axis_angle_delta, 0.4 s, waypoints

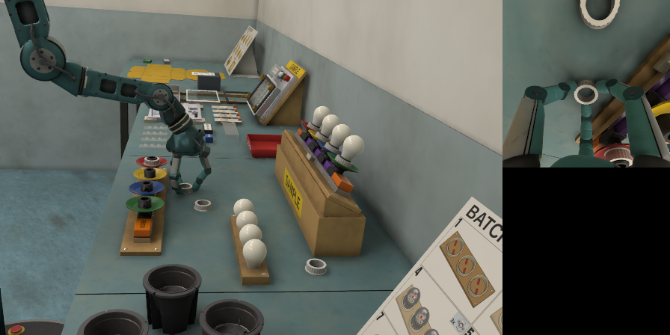R 448 128 816, 0 0 -100, -99 -17 0, 35, tips 0 -26 152, 22 13 152, -22 13 152. Base. Camera 643 -1067 1318, -2 94 -34, 100 5 7

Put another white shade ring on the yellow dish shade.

position: 0.0 0.0 3.5; rotation: 0.04 -0.19 -0.98 0.3; gripper: 2.0; thumb: 0.0 0.5 -0.2; index: -0.7 -0.5 -0.3; middle: 0.7 -0.4 -0.3
base: 0.0 0.0 0.0
